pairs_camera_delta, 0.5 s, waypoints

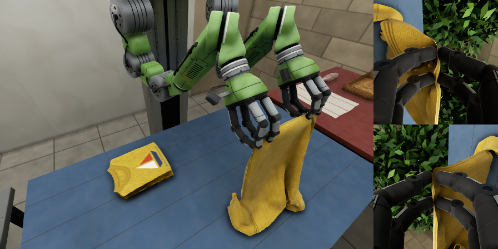R 163 35 376, 34 94 3, -37 11 92, 0, tips 18 -10 145, 18 6 143, -18 7 144, -18 -9 144. L 330 -29 452, 34 94 2, 37 -11 -92, 0, tips 18 9 144, 18 -6 143, -18 -8 144, -18 8 144. Base. Camera 612, 2 -74 -67

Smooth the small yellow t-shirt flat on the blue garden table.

R: position x=-21 y=+4 z=+69 rotation rx=+5.5 ry=-2.3 rz=+2.9 thumb thumb_x=+0 thumb_y=+25 thumb_z=-15 index index_x=+0 index_y=-32 index_z=-21 middle middle_x=+0 middle_y=-33 middle_z=-22 ring ring_x=+0 ring_y=+35 ring_z=-24 | L: position x=-21 y=+4 z=+69 rotation rx=+5.7 ry=-2.2 rz=+2.6 thumb thumb_x=+0 thumb_y=-24 thumb_z=-14 index index_x=+0 index_y=+32 index_z=-22 middle middle_x=+0 middle_y=+33 middle_z=-22 ring ring_x=+0 ring_y=-34 ring_z=-23 | base forward=+0 left=+0 turn_left=+0.0
